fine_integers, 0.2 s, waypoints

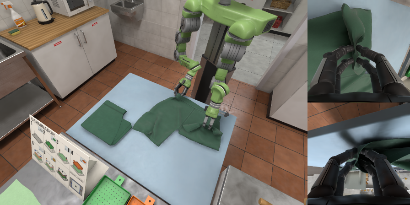R 298 46 852, 65 18 -74, -27 96 0, 0, tips 18 -8 148, 18 6 148, -18 6 148, -18 -9 148. L 327 393 905, 32 27 -91, 80 43 41, 1, tips 18 0 146, 18 -17 146, -18 -17 146, -18 0 146. Base. Camera 881 665 1764, -32 -55 -77, -87 50 1
29838,4575,85177,-3301,23882,1240,0,1775,-844,14778,1842,596,14791,-1842,555,14779,-1842,-918,14759,32731,39340,90536,14775,25330,6068,113,1825,-12,14620,1842,-1725,14563,-1842,-1731,14620,-1842,-21,14554,0,0,0

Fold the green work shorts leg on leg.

29872,4624,85145,-3238,23909,1235,81,1839,2488,12598,1842,-3824,11357,-1842,-3846,11351,-1842,3463,11517,31799,38721,90036,15129,25951,4358,0,1832,-2674,12850,1842,2021,12460,-1842,2197,12364,-1842,-3494,11874,-39,-71,-1
